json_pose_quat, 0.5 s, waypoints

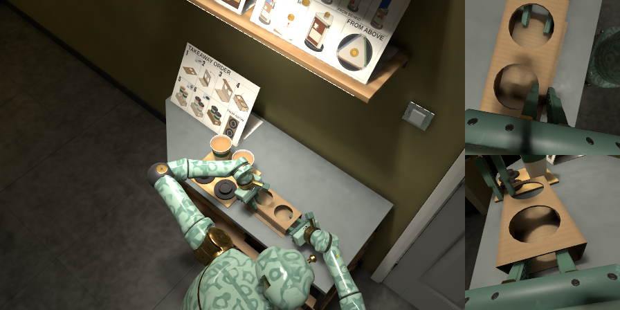R 506 256 17, -8 86 -51, 100 9 1, 36. L 438 376 61, 14 -33 -93, -97 -22 -7, 15. Base. Camera -121 -254 1615, 33 46 -82, 81 -59 -1
{"right": {"position": [0.506, 0.256, 0.017], "rotation": [0.365, -0.583, -0.643, -0.337], "gripper": 0.036}, "left": {"position": [0.438, 0.376, 0.061], "rotation": [0.084, 0.765, -0.618, 0.161], "gripper": 0.015}, "base": [0.000, 0.000, 0.000]}

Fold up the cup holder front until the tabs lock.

{"right": {"position": [0.507, 0.255, 0.006], "rotation": [0.357, -0.592, -0.642, -0.331]}, "left": {"position": [0.432, 0.375, 0.060], "rotation": [0.081, 0.769, -0.614, 0.162], "gripper": 0.000}}
